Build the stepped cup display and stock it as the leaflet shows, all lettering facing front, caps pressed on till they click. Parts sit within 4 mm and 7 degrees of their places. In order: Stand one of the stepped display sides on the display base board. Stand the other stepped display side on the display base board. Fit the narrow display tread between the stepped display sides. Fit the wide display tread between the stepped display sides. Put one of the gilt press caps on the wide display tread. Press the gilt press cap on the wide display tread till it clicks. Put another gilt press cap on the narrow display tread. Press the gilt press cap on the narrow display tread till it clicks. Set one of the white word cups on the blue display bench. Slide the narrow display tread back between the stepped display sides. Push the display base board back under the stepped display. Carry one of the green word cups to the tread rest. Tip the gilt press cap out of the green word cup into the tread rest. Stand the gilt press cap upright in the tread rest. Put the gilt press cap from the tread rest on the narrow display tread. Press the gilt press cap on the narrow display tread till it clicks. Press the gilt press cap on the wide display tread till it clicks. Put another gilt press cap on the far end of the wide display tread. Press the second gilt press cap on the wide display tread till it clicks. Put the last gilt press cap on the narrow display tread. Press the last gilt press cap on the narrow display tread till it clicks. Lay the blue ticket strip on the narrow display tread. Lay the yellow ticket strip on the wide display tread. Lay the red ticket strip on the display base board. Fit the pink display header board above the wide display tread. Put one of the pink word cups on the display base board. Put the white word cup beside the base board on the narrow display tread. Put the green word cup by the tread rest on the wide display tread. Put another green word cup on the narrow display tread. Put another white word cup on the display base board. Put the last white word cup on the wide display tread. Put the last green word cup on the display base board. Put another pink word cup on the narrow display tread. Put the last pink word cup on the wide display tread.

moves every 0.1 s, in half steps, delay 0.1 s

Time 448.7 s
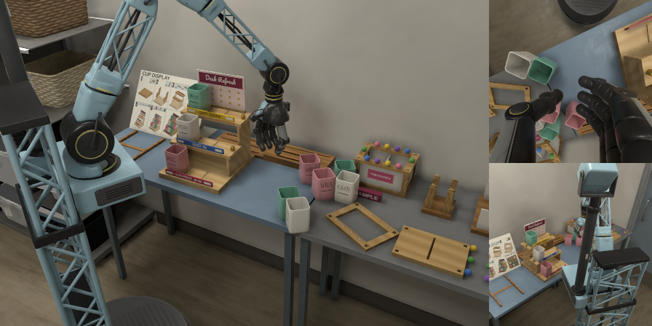C531 R523696594500600500451500587025t500474676i530522678m500523678r470523679e444547574

R538556456500538500500
R535562461500538498500
R524560472500534498500
R514554486500528498500
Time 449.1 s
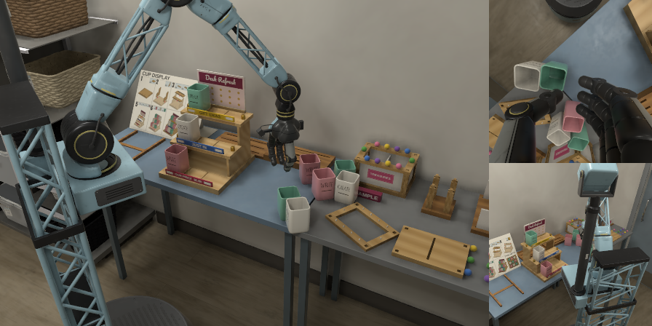C531 R530706586499600500473500596025t500474676i530522678m500523678r470523679e452553575

R505546493500518498500
R500540498
R498530498
R500520500500500500500
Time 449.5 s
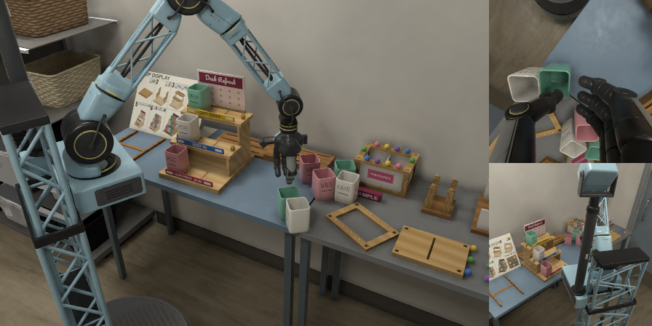C531 R532717584500600500487500599025t500474676i530522678m500523678r470523679e459560577

R500510500
Re499502506
hold
hold
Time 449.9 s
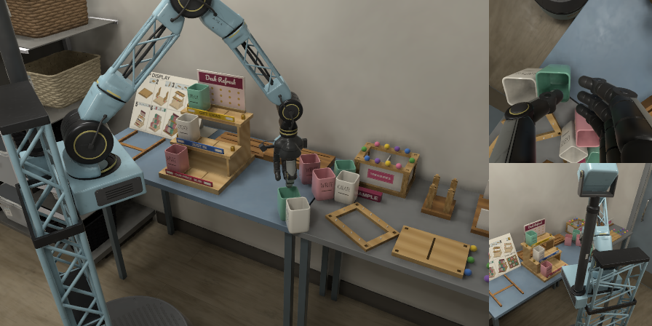C531 R532719584500600500487500599025t500474676i530522678m500523678r470523679e460561578

R498502500r500499499
R498520498t500504500i500497500m500497500r500495499
R495538497t500505500i500496500m500496500r500494500
R497544494t500505500m500496500
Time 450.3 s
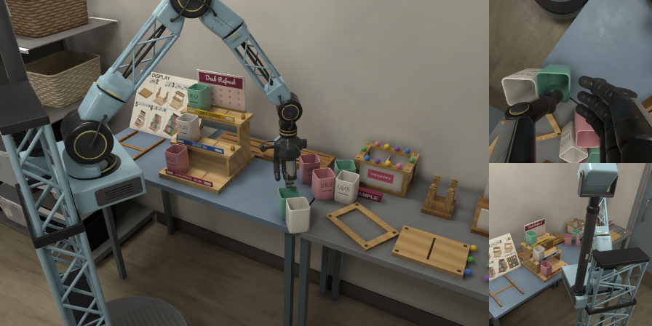C531 R532721584500600500487500599024t500475676i530522678m500523678r470521678e460561578

R499538496t500505500i500496500m500495500r500496500
R500524498t500505500i500496500m500496500r500495500
R498514500t500505500i500496500m500495500r500495500
R498506502t500505500i500496500m500495500r500495500
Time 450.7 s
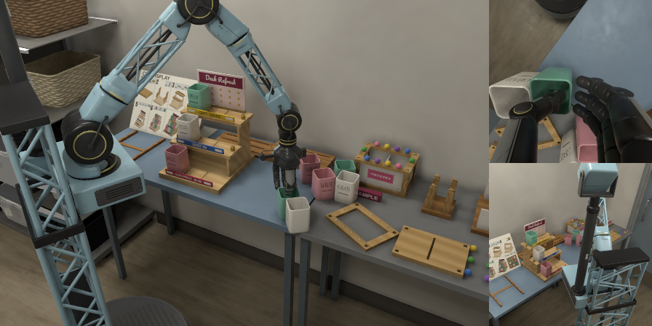C531 R531729583500600500487500599013t500481676i530517678m500517678r470515678e465566578

Rt500505500i500496500m500495500r500495500
Rt500505500i500496500m500495500r500495500
Rt500499500i500496500m500495500r500495500
Rt500499500i500496500m500495500r500500499
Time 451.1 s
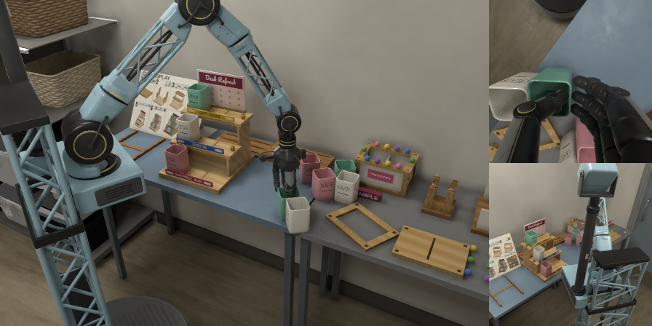C531 R531729583500600500487500599003t500485676i530513678m500512678r470510679e465566578

Ri500496500m500500499r500500499
R500500498t500502499i500501500m500499499r500497499
Rt500511496i500497499m500495498r500492498
R500498500t500520491i500492496m500489496r500488496
R499488508t500525487i500487494m500486494r500485493
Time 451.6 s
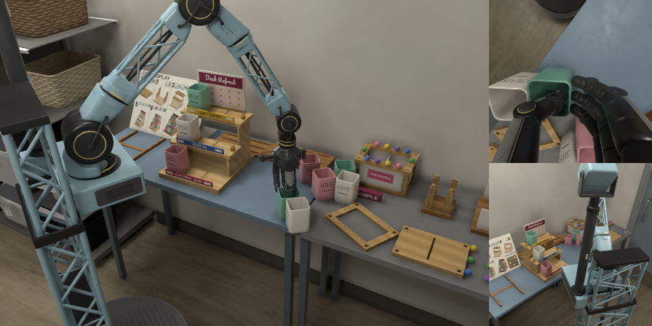C531 R531729583500600500487500599000t500486676i530510678m500509678r470509679e465566578

R496478515
R496474517500506500500
R495474511500514500500r500486494
R495468509500524500500
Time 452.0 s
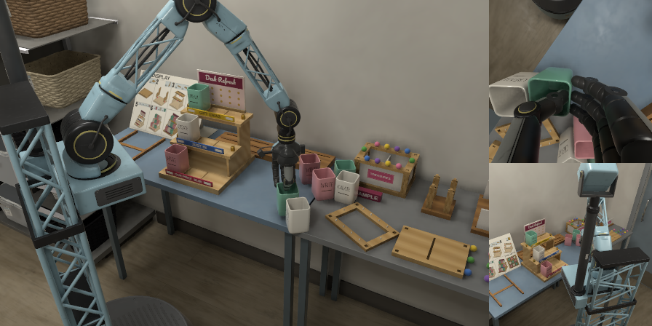C531 R530725586500600500490500600000t500487675i530509677m500509678r470508678e463564579

R491460509498532500500
R486456512498538500500e462478532
R482460515498540500500e460480532
R480462517498540500500e459480528
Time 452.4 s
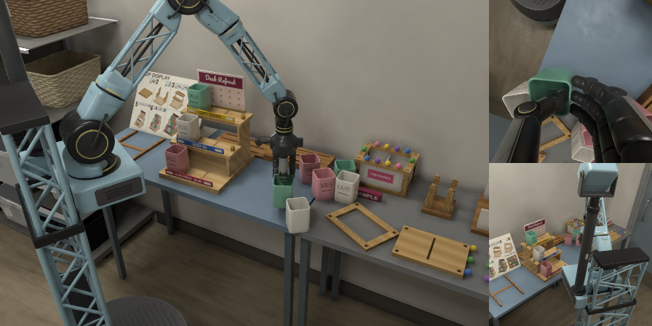C531 R528718588500600500514500599000t500487675i530509677m500509678r470508678e457560583

R476464517498540500500e459482526
R474466520498540500500e459482526
R474466520498538500500e459482526
R473468522498538500500e461484526
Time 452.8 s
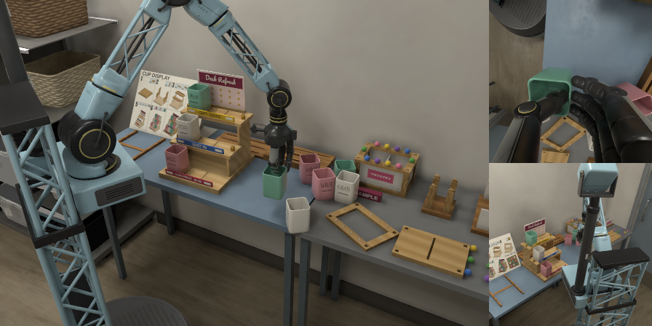C531 R523710592500600499545501589000t500487675i530509677m500509678r470508678e446555589

R471472522498540500500e461486526
R469474523498540500500e461488526
R471474524500538500500e461488524
R471474524500538502500
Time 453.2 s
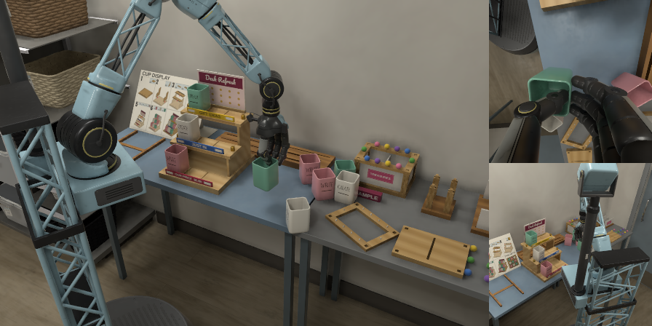C531 R516704597500600499569501572000t500487675i530509677m500509678r470508678e438551594

R469474523498540502500
R467476525498540502500
R467476527498538500500
R469478524498538500500
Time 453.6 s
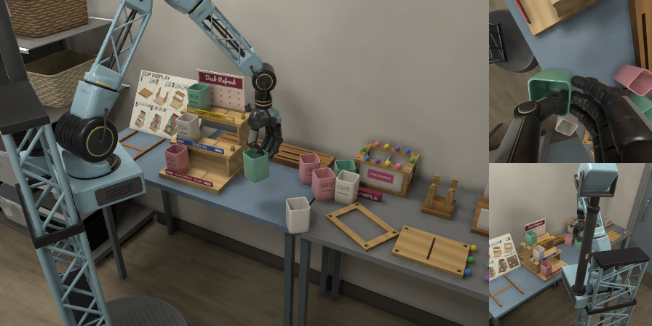C531 R510700602499600499585502553000t500487675i530509677m500509678r470508678e431550597

R469478524500540502500
R467478525500540502500
R467478525500540500500
R467480525498538500500
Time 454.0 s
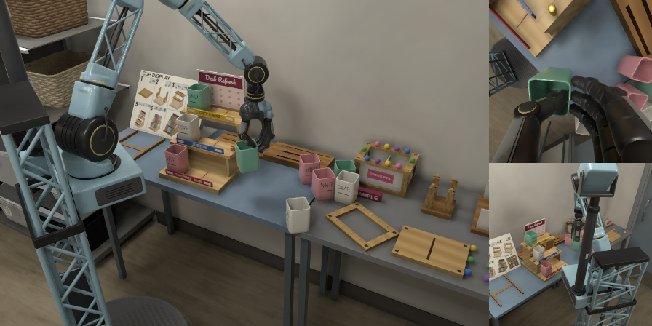C531 R503695607498600500597502522000t500487675i530509677m500509678r470508678e421547600

R467480527498538502500
R467480527500540502500e460496516
R467480525500540502500e460496514
R465482525500538502500e461496511
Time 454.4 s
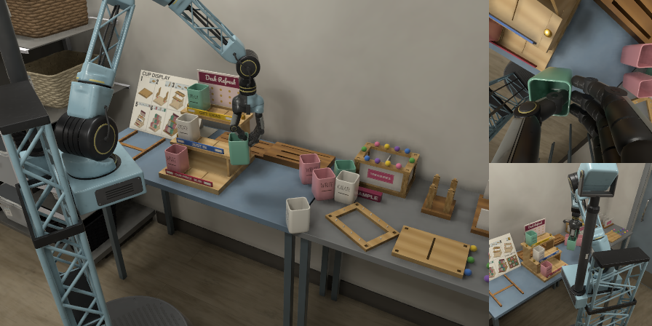C531 R497692612498600500600502497000t500487675i530509677m500509678r470508678e414546602

R465482527500538502500
R467482527500540500500
R467482525500540500500
R467482525500538502500
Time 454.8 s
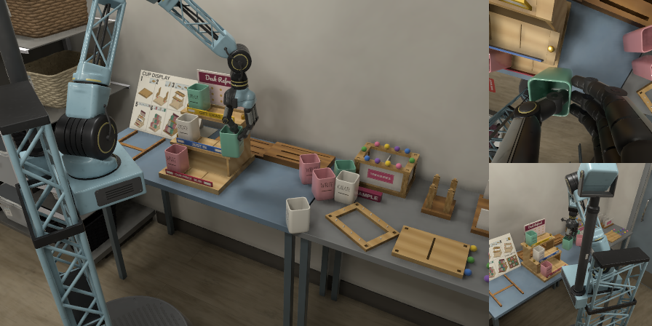C531 R489688618498600501594502465000t500487675i530509677m500509678r470508678e404544604

R467482527500538502500
R465482527500540502500m500488495r500485493
R465482525500540500500
R465482525500538500500
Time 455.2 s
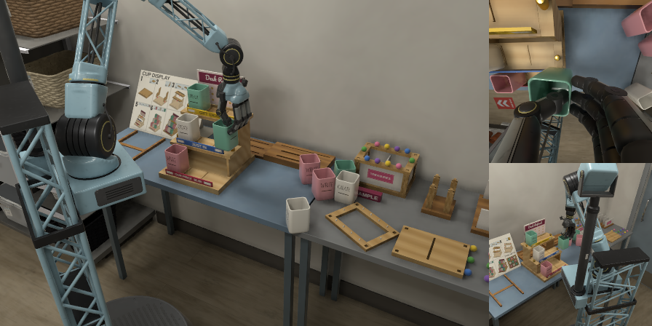C531 R481684624498600502580503440000t500487675i530509677m500509678r470507678e395543605

R465482527502538502500e459498508
R465484527502540502500e459500508
R465484527500540502500
R465484525500538500500
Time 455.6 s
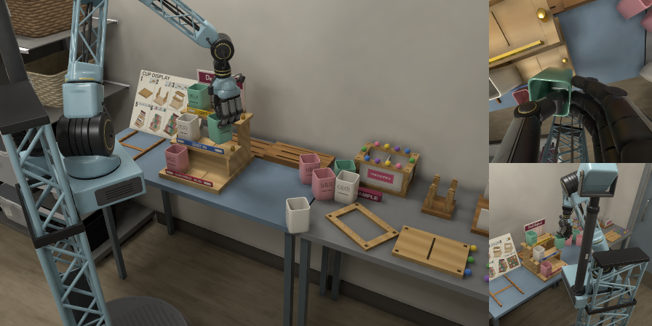C531 R475682629498600503562504422000t500487675i530509677m500509678r470507678e388542606

R467486525502538500500
R465488527502540500500
R465488527500540502500
R464488529500538502500
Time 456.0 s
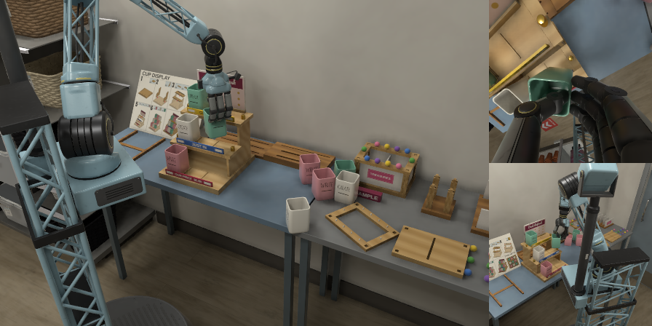C531 R468679634499600504537504407000t500487675i530509677m500509678r470507678e379543607

R463488527502538500500
R463490527502538500500
R465494527502540500500e452514515
R466498529502540500500e450518519
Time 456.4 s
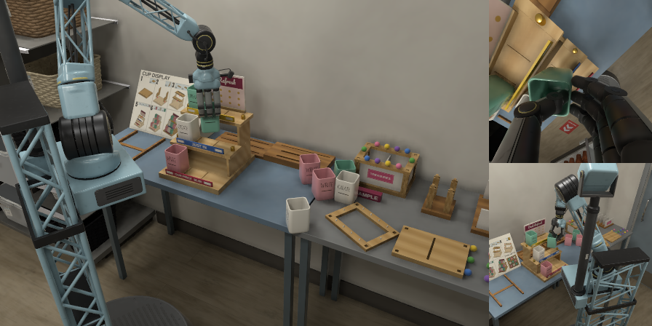C531 R459677641500600505505505400000t500487675i530509677m500509678r470507678e367545609

R463500527502538500500
R463504525502538500500
R467512525502540502500
R471524522502540502500
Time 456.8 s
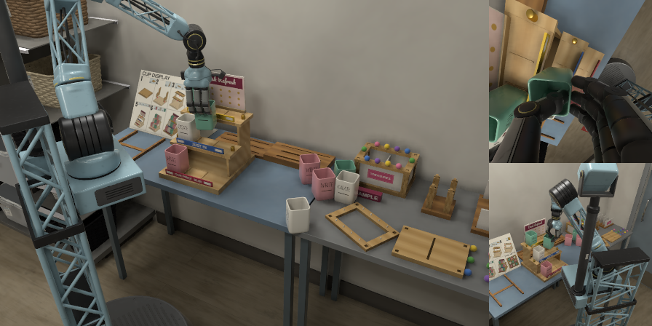C531 R452678647501600505476505403000t500487675i530509677m500509678r470507678e357549613

R478530517500538500500
R487530508500532500500
R495528505502524500500
R500530500502514500500
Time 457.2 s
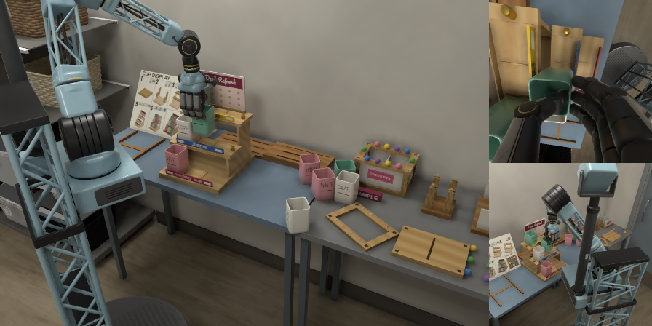C531 R449684649502600504456505411000t500487675i530509677m500509678r470507678e353554619

R500528498
R498522500
R500514498
R500508498
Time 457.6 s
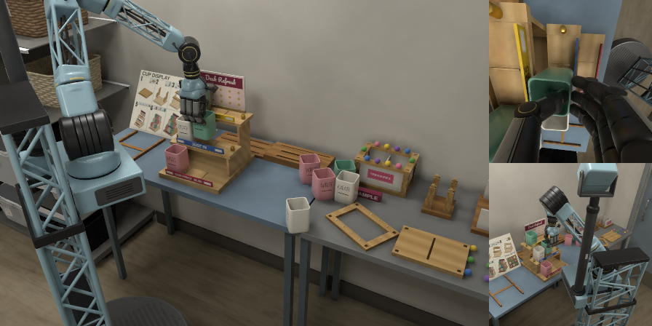C531 R449690649502600504452505412000t500487675i530509677m500509678r470507678e353557622

R500504498
hold
hold
R500498500
hold
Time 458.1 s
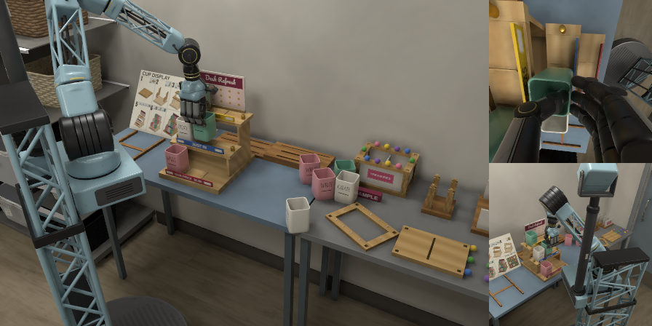C531 R449691649502600505452505412000t500487675i530509677m500509678r470507678e354557623

R500500500
R501508504
R499518508498500502500t500523488i500487494r500484492e505518522
R499526506e508522525
R500526502498500502500
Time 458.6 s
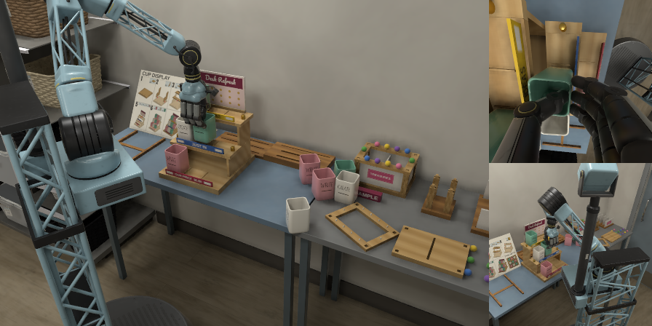C531 R448694650501600503452504412000t500486675i530509677m500508678r470507678e354559625

R500520498
R500512498
R498510498
R500506498
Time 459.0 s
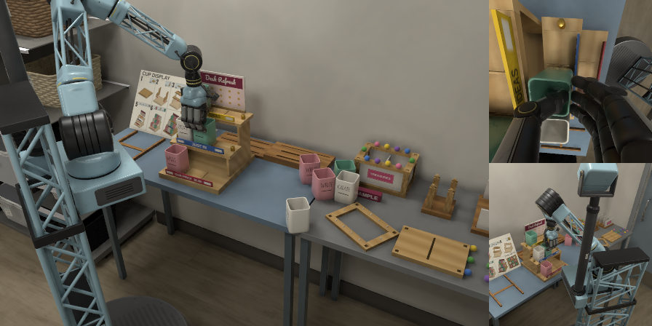C531 R448699650501600503452503412000t500487675i530509677m500508678r470507678e356562629

hold
R500504498
Rm500489496
R500502498
hold
R500504498t500518492i500490496m500492497r500488495
R500502498t500506498i500497499m500497499r500496498
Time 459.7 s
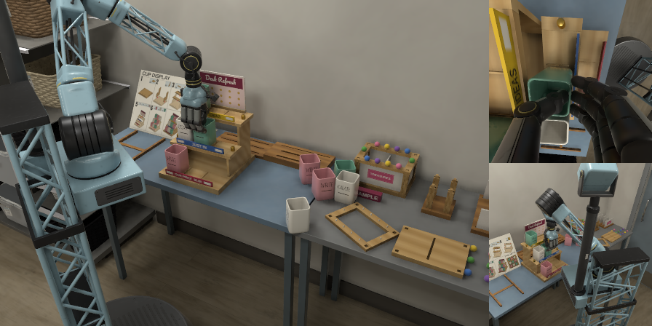C531 R448699650501600503452503412000t500486676i530509677m500508678r470507678e356562628

R500500498t500499500i500501500m500501500r500501500
hold
Ri500501500m500501500r500501500
Rt500500499i500501500m500501500
Rt500498500i500503500m500503500r500503500
Rt500493500i500507500m500508500r500509500
Rt500488500i500510500m500511500r500513500
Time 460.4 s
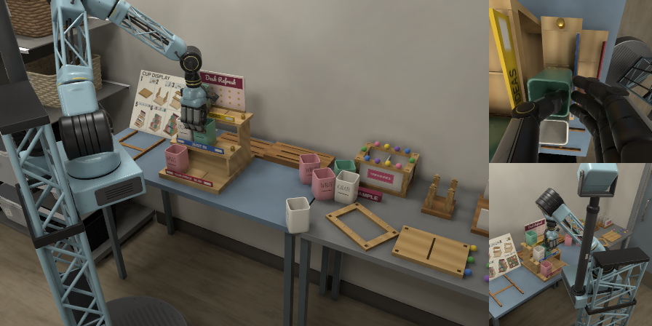C531 R448699650501600503452503412005t500483676i530512678m500511678r470510678e356562628

Ri500509500m500510500r500511500
Rt500495500r500507500
R500498500t500499500
R500480500t500502500
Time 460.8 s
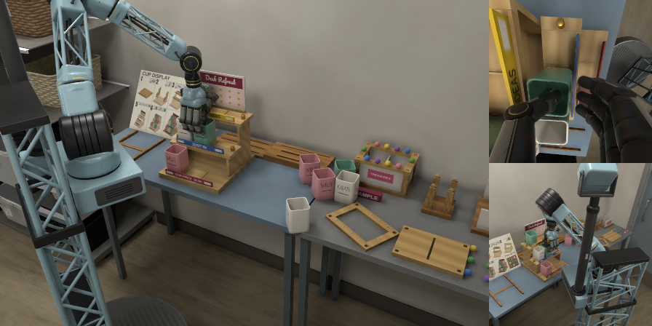C531 R448699650501600503452503412025t500473676i530522678m500522678r470522678e356562628

R502458500m500501500
R507450493500502500500t500501500
R516456484500508500500
R535470461500514500500
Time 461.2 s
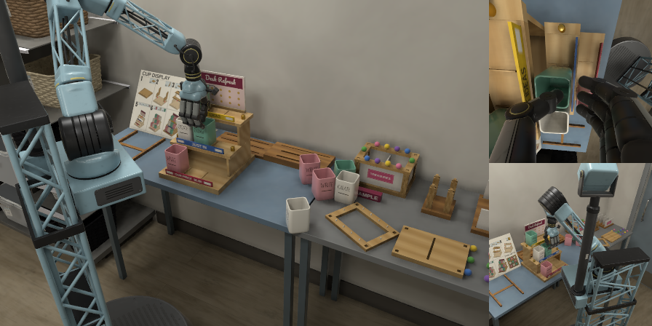C531 R449691649501600503451503413025t500475676i530522678m500523678r470523678e355559625

R558482435498518500500e535496503
R571494417498522500500e552502513
R575504413498522500500e563504517
R575510413498524500500e569506519
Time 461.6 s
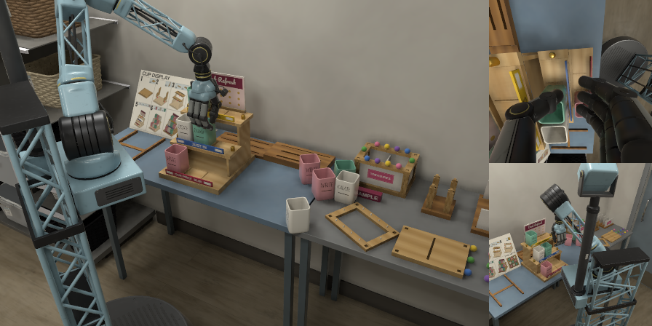C531 R461688636501600503439503421025t500475676i530522678m500523678r470523678e361557624

R575514413498524500500e575512520
R573516415500524500500e579514519
R573518415500522500500
R573520413498522500500
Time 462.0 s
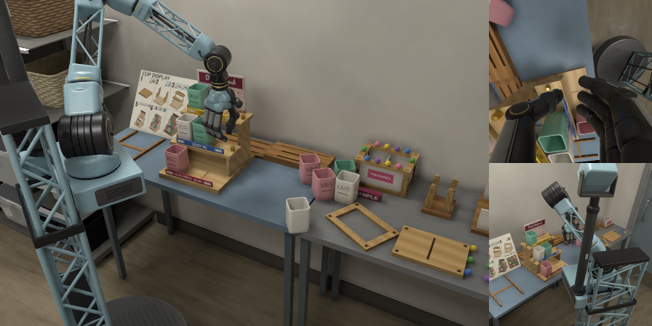C531 R479691615501600503425502434025t500475676i530522678m500523678r470523678e382559629

R573520413498524498500
R573520415498524498500e590528512
R573518415498524500500e594532509
R573520415498522500500e598532505
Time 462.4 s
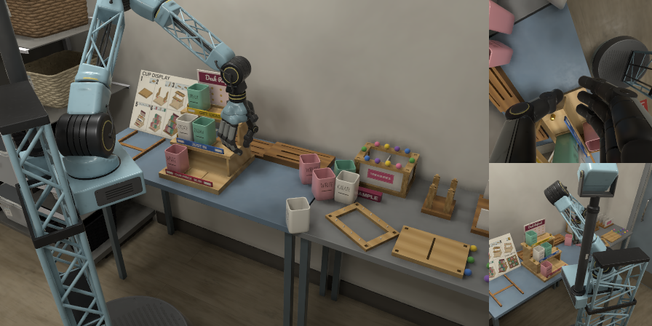C531 R492695600501600501416501445025t500475676i530522678m500523678r470523678e397563631

R573520415500522498500e598532496
R573522415500524498500
R573524415500524500500
R571526415498524500500
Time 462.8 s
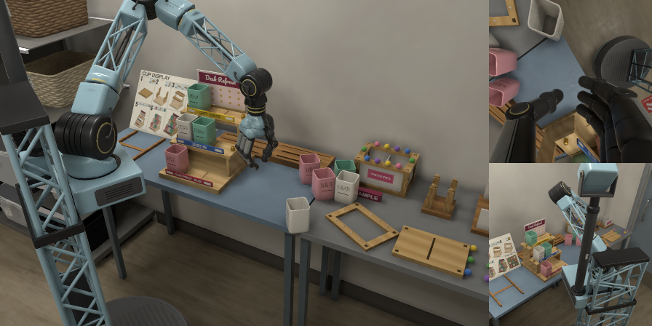C531 R510700580500600501407500462025t500475676i530522678m500523678r470523678e424572629

R571528415498522498500e597546483
R570534420500522498500e598550478
R568540422500522500500e597552472
R557546431500520500500e583550474
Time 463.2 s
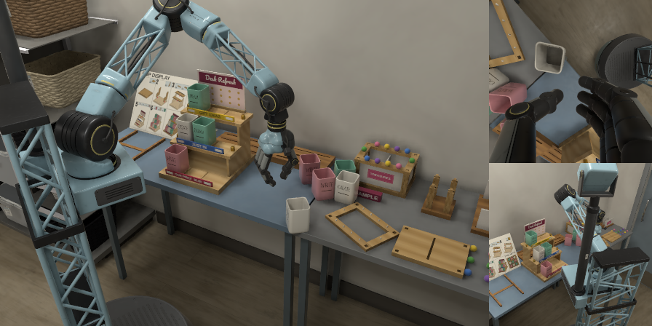C531 R523706565500600500403500476025t500475676i530522678m500523678r470523678e440579626

R540548452500518498500
R521544475
R507540493500504498500
R500530498
